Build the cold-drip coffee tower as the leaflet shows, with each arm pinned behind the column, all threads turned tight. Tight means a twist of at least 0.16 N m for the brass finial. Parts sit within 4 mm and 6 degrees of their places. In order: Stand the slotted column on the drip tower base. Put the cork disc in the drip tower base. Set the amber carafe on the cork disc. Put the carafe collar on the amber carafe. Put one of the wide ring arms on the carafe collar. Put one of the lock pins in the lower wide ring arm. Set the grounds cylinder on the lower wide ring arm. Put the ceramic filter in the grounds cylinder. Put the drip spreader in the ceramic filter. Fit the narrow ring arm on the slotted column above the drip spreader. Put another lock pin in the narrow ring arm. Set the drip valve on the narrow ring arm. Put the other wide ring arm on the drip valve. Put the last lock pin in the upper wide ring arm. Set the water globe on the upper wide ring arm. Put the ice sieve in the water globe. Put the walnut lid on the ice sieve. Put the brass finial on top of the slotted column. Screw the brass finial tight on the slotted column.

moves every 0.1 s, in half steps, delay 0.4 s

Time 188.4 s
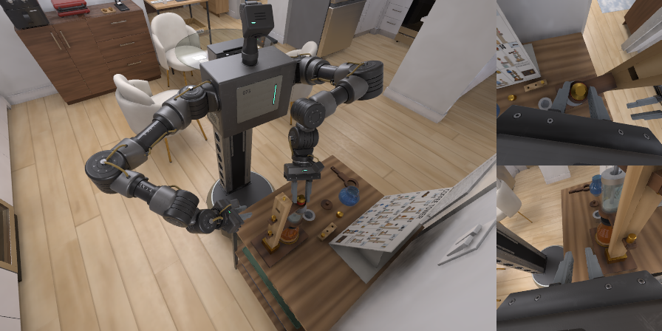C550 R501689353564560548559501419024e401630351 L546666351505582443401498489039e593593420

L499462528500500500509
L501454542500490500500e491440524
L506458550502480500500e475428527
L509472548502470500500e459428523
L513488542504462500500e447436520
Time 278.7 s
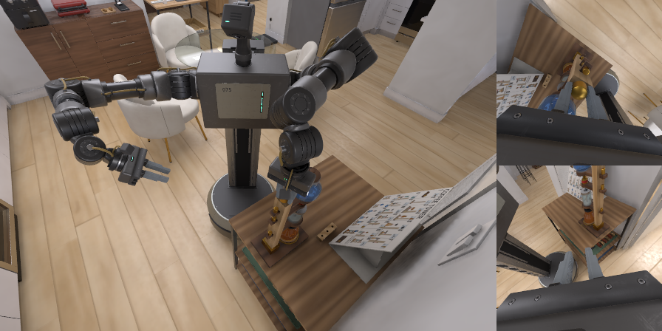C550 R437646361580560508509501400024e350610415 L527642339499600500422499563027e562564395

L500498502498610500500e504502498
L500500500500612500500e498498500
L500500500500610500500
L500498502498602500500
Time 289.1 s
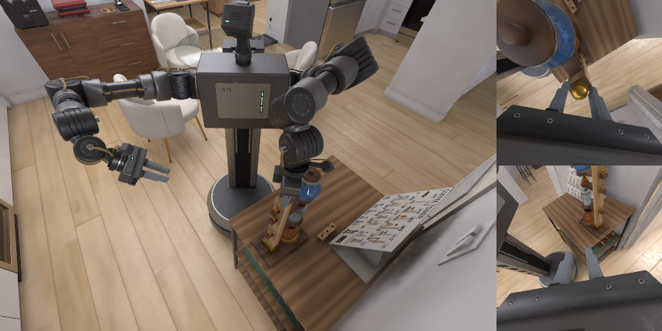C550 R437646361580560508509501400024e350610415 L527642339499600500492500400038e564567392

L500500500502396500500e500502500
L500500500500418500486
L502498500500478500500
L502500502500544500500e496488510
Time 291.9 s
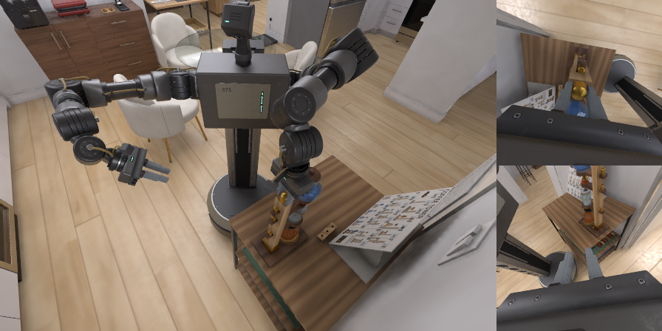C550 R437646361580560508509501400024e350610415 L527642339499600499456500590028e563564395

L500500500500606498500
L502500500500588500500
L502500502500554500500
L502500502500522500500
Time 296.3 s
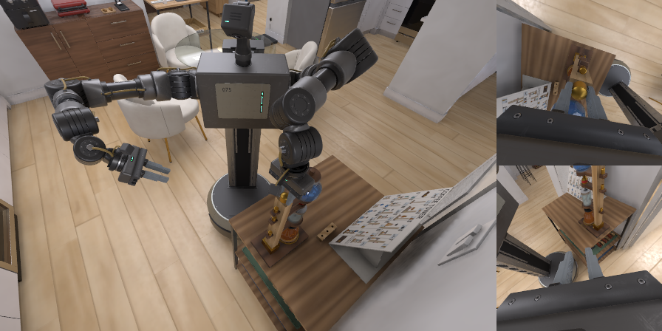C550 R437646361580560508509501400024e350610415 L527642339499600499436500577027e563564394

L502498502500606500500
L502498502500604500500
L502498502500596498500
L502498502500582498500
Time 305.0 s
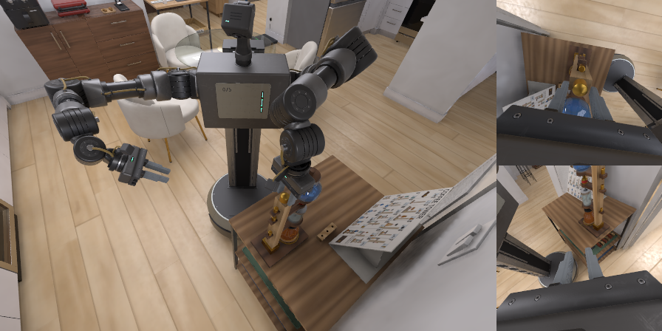C550 R437646361580560508509501400027e350610415 L527638338499600500446499584040e561563396

L447490590502516498500
L450494584504518498500
L458490569504510498500
L468486553
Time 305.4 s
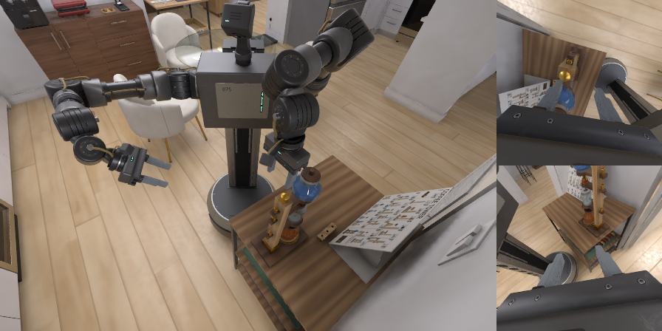C550 R437646361580560508509501400060e350610415 L522626345498600498439500580061e560556403

L475486537e493484524
L487490520e495488520
hold
hold
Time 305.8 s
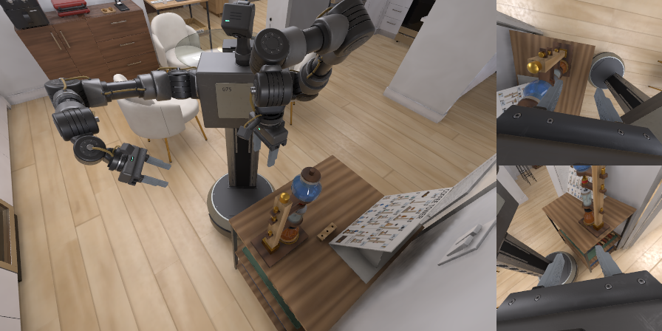C550 R437646361580560508509501400060e350610415 L510623364499600500447500585061e560552408

hold
hold
hold
hold
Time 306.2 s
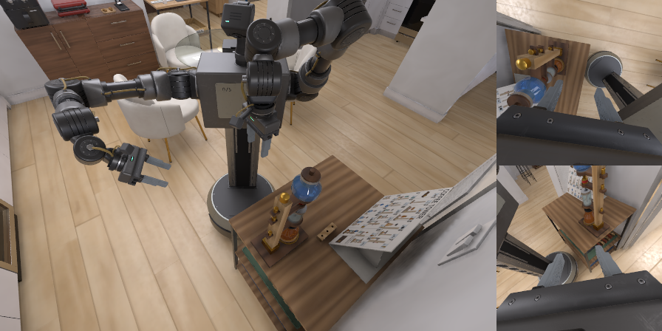C550 R437646361580560508509501400060e350610415 L507621369499600500447500585061e559549411

hold
hold
hold
hold
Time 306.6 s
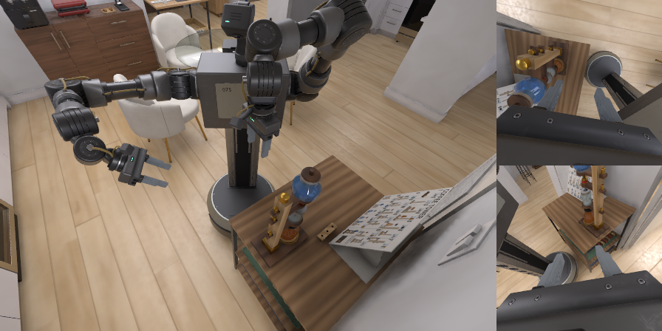C550 R437646361580560508509501400060e350610415 L507621369499600500447499585061e559549411

hold
hold
hold
hold
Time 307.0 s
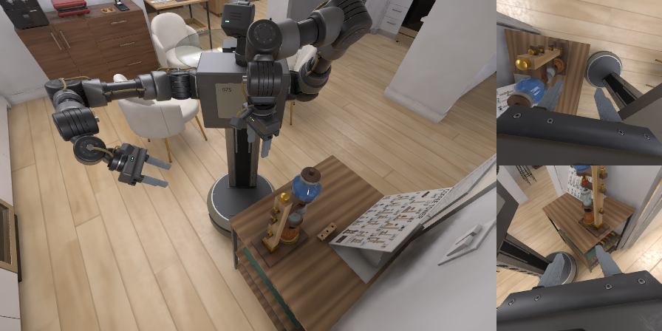C550 R437646361580560508509501400060e350610415 L507621369499600500447499585061e559549411

hold
hold
hold
hold
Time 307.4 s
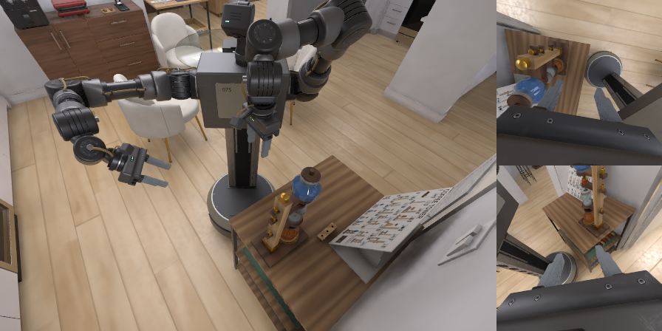C550 R437646361580560508509501400060e350610415 L507621369499600500447499585061e559549411

done
